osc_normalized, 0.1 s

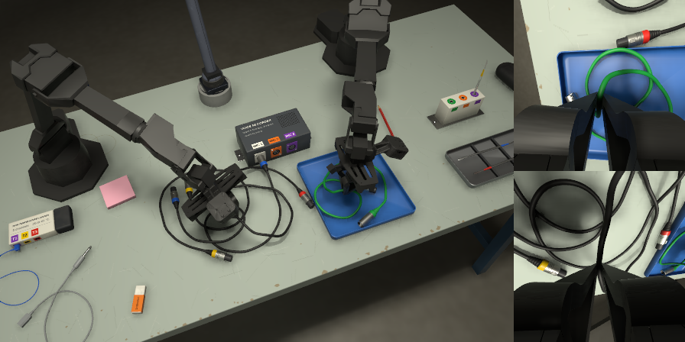R 464 -142 86, 24 32 -91, -11 95 31, 5. L 527 118 79, 7 -12 -99, -97 23 -10, 4. Camera 974 -283 943, -56 22 -80, 45 89 -6

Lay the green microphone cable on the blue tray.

[0.000, 0.000, 0.000, 0.000, 0.000, 0.000, 1.00, 0.006, 0.036, -0.050, -0.002, 0.046, 0.281, 1.00]
